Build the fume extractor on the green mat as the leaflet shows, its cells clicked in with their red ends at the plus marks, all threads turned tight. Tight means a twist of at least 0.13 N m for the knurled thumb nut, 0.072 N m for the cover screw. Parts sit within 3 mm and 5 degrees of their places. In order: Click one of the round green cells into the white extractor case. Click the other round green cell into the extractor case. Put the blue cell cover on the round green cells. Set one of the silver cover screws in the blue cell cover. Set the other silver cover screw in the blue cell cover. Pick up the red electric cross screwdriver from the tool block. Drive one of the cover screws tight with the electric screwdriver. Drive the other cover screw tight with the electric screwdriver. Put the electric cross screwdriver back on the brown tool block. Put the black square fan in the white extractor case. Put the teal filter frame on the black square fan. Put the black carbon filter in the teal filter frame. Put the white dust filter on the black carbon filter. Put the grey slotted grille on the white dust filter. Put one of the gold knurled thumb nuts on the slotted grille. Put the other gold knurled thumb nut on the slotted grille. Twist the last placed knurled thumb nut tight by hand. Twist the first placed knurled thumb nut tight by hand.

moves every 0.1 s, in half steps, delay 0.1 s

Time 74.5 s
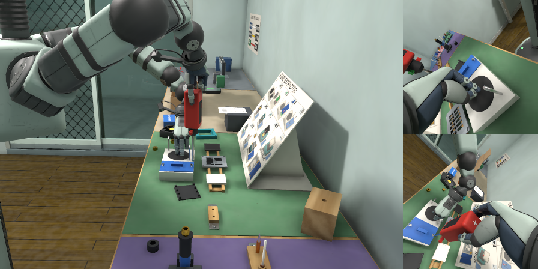C521 R496565478499600499526501597035t510514604i519562605m504562605r492536546e475507388 L486616498501600500500500600000t511461601i520462604m503459604r491465550e430528540

R496498504498500502500
R496498504498500504500 Lt499501499
R496498504500500504500
Lm499496502
Lt499501500
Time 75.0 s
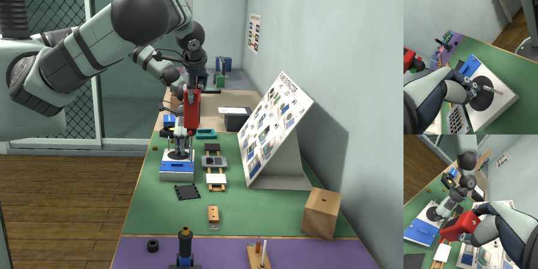C521 R496565478497600499526502597035t510514604i521561606m507562605r492536546e476507389 L486616498501600499500501600000t511461601i521462604m503458604r491465550e430528540

Rt508544481
R498500502
R500506502
R500510500e508514499
R500512500e508514499
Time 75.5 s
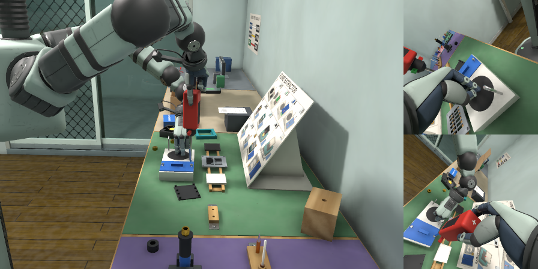C521 R496566478497600499526502597035t511514605i521561606m507562605r492536546e476508388 L486616498501600500500500600000t511461601i521462604m503458604r491465550e430528540

R500512502t508544480
R498510502
R498514500
R498516500
Lt499501500
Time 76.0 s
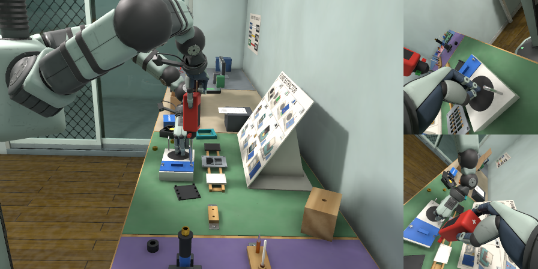C521 R496567478498600500526501597035t513514605i521561606m507562605r492536546e477509388 L486616498501600500500500600000t511461601i521462604m503458604r491465550e430528540

hold
hold
R498516498
Lm500497502
hold
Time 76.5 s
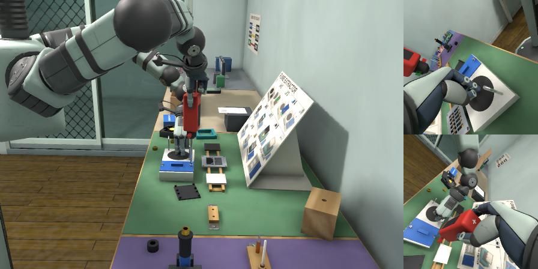C521 R496568478498600500526501597035t513514605i521561606m507562605r492536546e477509389 L486616498501600500500500600000t511462600i521462604m503458604r491465550e430528540

hold
hold
Rt508544480
hold
R498516498
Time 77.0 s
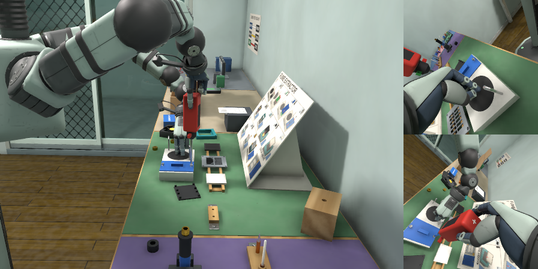C521 R496568478498600500526501597035t515514605i521562606m507561605r492536546e477509389 L486616498501600500500500600000t511462600i521462604m503458604r491465550e430528540

hold
Rt502544480i497476492m497479491
hold
hold
Rt499544481m500481492
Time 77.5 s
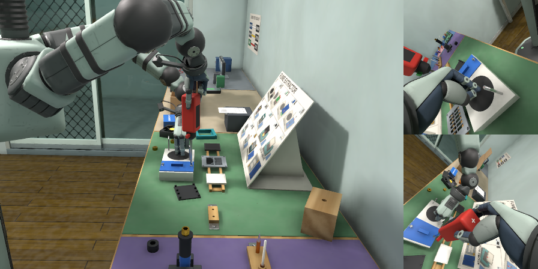C521 R496568478497600500526501597035t519514605i520562606m504560604r492536546e477510389 L486616498501600500500500600000t511462600i521462604m503458604r491465550e430528540

hold
R500514500
hold
hold
Rt500544481
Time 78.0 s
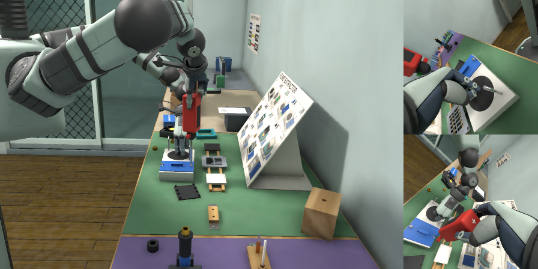C521 R496568479497600500526501597035t517514605i520562606m504560605r492536546e477510389 L486616498501600500500500600000t511462600i521462604m503458604r491465550e430528540

hold
hold
hold
hold
R498512498
